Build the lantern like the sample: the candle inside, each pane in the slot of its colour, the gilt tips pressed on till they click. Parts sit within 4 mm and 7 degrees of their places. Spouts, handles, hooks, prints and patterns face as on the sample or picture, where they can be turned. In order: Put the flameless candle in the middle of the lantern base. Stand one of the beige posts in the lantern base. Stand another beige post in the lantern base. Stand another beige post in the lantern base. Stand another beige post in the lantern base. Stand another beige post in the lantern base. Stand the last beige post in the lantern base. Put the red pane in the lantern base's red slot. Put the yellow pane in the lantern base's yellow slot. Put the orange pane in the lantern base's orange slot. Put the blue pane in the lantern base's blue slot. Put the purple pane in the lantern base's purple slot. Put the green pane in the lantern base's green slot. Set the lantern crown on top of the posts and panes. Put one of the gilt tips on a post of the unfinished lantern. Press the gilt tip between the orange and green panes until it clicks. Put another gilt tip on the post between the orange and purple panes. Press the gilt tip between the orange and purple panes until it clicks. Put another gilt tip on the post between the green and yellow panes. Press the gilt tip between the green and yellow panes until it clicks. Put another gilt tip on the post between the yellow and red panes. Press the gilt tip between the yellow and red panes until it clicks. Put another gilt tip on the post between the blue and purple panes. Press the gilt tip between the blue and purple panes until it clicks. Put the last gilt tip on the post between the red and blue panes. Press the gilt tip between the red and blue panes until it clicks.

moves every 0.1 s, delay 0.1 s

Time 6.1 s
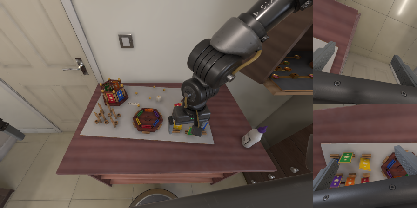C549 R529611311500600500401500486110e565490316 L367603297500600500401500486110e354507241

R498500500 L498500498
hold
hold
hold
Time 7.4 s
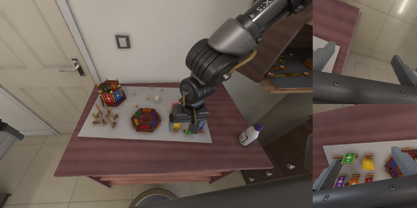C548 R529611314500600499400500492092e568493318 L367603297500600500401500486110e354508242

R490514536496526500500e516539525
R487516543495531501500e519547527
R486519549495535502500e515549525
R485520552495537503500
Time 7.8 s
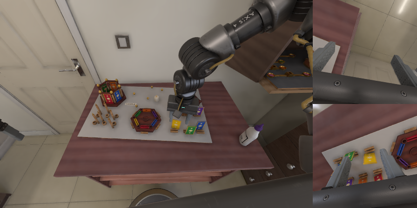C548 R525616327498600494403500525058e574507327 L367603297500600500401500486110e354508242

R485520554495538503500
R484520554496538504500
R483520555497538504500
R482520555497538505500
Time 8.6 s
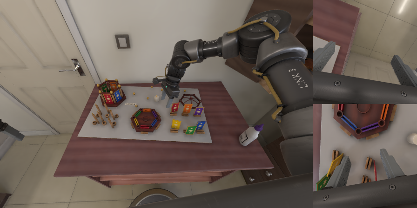C548 R513632368479598492470501595058e572536338 L367603297500600500401500486110e354508242

R485515548501532505500
R487513543502528505500
R488511537502524504500
R491509530502519503500
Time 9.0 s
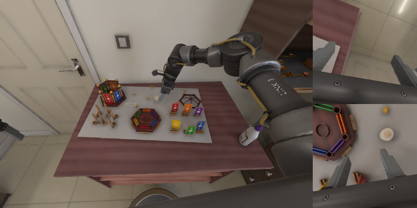C548 R508639387472596503513501599058e565548340 L367603297500600500401500486110e354508242

R492507523502515502500
R494505516502510502500
R496502510501506501500
R499501505501503501500
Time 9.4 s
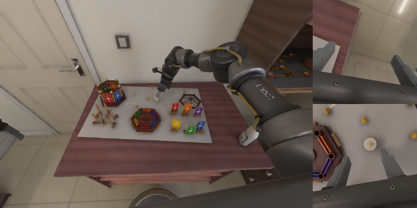C548 R505642397470595511535501594058e559554340 L367603297500600500401500486110e354508242

hold
hold
hold
hold
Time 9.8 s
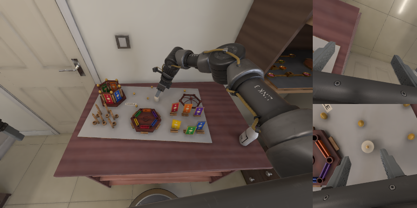C548 R505642398469594512537500593058e559555340 L367603297500600500401500486110e354508242

R500503501
R500508503500500499500
R498518505
R496525506
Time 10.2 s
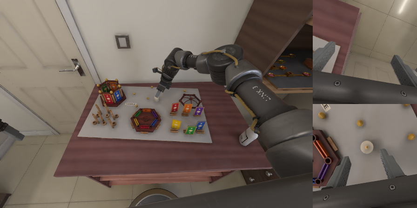C548 R505644399470595512537500593058e558556340 L366603297500600500401500486110e354508242

R494530506
R492530505
R492526504
R493520502
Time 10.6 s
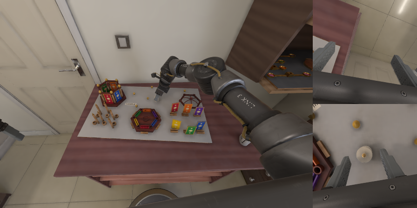C548 R502655401470595512537500593058e549565338 L367603297500600500401500486110e354508242

R496513502
R497509501
hold
hold
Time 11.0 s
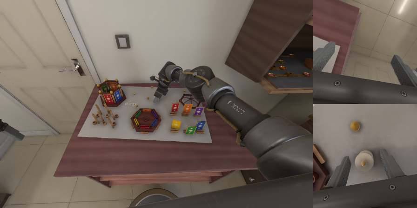C548 R501660402470595512537500593058e542572335 L367603297500600500401500486110e354508242

hold
R500500500500500500460
R500500500500500500460
R500500500500500500460
R501500500500500500460
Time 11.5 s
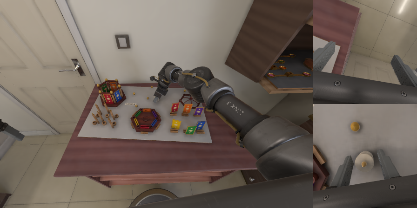C548 R500660402470595512537500593041e541572335 L367603297500600500401500486110e354508242

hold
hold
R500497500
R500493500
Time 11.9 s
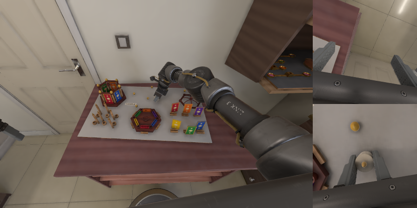C548 R501660402470595512537500593030e541572335 L367603297500600500401500486110e354508242

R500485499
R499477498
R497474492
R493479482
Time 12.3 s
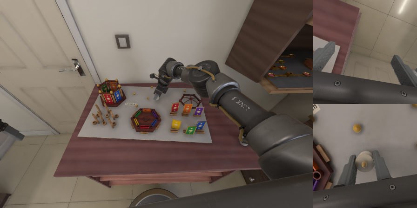C548 R500654401470595512537500593031e545567337 L367603297500600500401500486110e354508242

R489485469
R484490457
R480493448
R478497442
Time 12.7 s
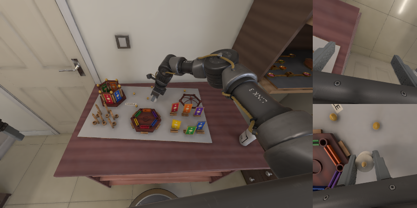C548 R495649389470595513537499593030e556559339 L366603297500600500401500486110e354508242

R478499444
R479502448
R482506455
R486509464
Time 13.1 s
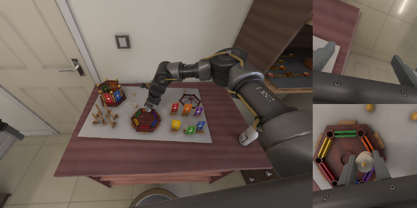C548 R487649368470595513537499593030e561558340 L367603297500600500401500486110e354508242

R491511475
R495511486
R498508494e496501500
Re498500500
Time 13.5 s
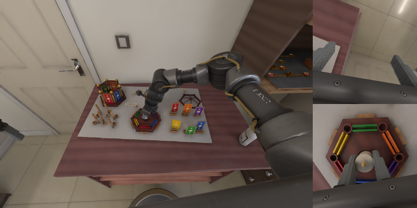C548 R484652359470595512537500593030e559561339 L367603297500600500401500486110e354508242

hold
hold
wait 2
R500501501
R500503501
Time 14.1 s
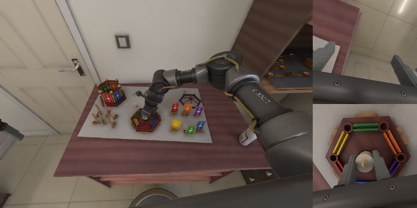C548 R484653359470595512537500593030e559560339 L367603297500600500401500486110e354507242

R500505500
R500506500
R500505500
R500505500
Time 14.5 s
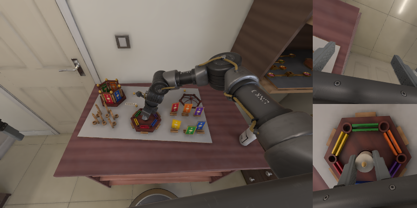C548 R484654359470595512537500593030e559562339 L367603297500600500401500486110e354507242

R500505500
R500506500
R500506500
R501506499
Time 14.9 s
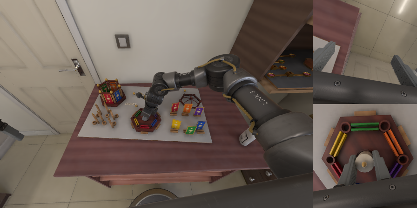C548 R483656360470595512537500593030e558563339 L367603297500600500401500486110e354507242

R500500500
hold
hold
hold
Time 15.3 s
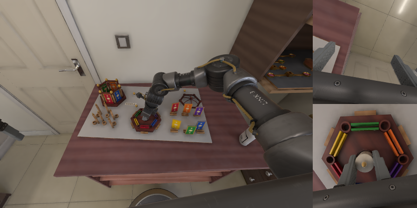C548 R483656360470595512537500593030e558563339 L367603297500600500401500486110e354507242

hold
hold
R501500500500500500518
hold
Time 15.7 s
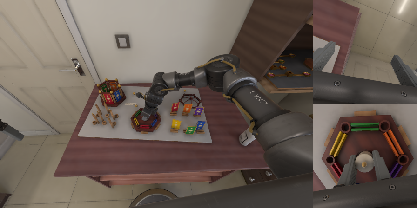C548 R483656360470595512537500593030e558563339 L367603297500600500401500486110e354507242

hold
hold
R500497499
R500493499
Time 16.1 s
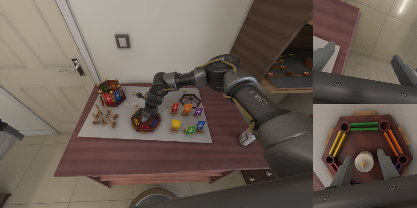C548 R484656360470595512537500593048e558563339 L367603297500600500401500486110e354507242

R499484500
R499474500
R494465498501500501479
R485461494501500502500
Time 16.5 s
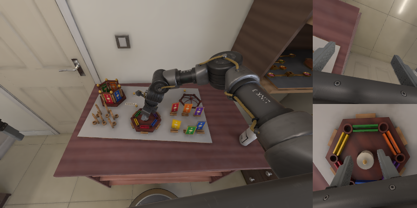C548 R483651359470595512537500593048e559559339 L367603297500600500401500486110e354507242

R473465490501500502500
R458472485501500503500
R448483481501500504500
R443492480502500505500
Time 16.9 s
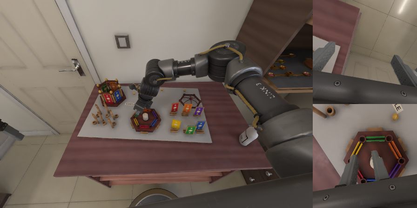C548 R474638356467594514537500593027e554552339 L366603297500600500401500486110e354507242

R444497480502500505500
R448499481502500505500
R455499484501500504500
R464499487502500503500
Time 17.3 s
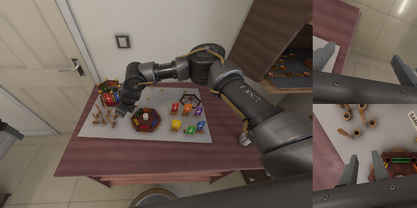C548 R453636349462591516537500593027e538554336 L367603297500600500401500486110e354507242

R473500490501500503500
R482500493501500502500
R490500497
hold
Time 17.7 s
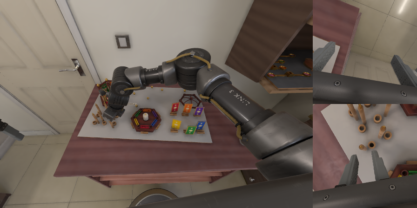C548 R441636345459589517537500593027e529555333 L367603297500600500401500486110e354507242

R500500500
hold
hold
R498504500
R495510501
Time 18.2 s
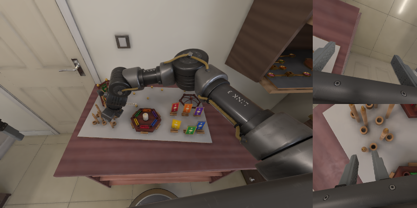C548 R440635344458589517537500593027e528555332 L367603297500600500401500486110e354507242

R490520503
R487527505
R487528505
R488523505500500501500
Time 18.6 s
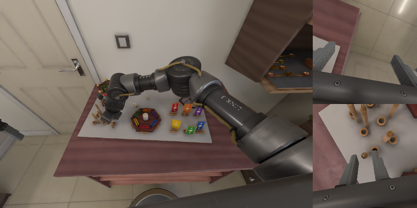C548 R436644346458589517537500593027e524560330 L367603297500600500401500486110e354507242

R492517504
R495510502
R499505500
R500501500
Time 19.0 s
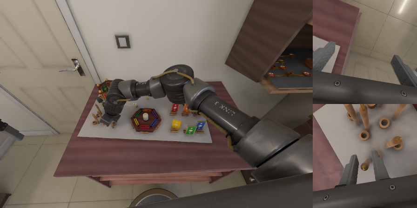C548 R433650347458589517537500593027e520566328 L367603297500600500401500486110e354507242

hold
R500500500500500500473
hold
hold
hold
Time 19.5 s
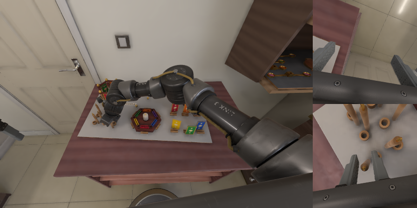C548 R433650347458589517537500593019e519566328 L367603297500600500401500486110e354507242

hold
hold
R500499500
R500494500
R501487500
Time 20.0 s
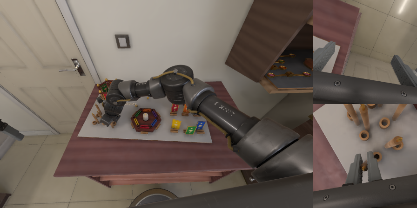C548 R433650347458589517537500593011e519566328 L367603297500600500401500486110e354507242

R502476501
R506467501
R517462503
R531463505e532469516 Le500500500
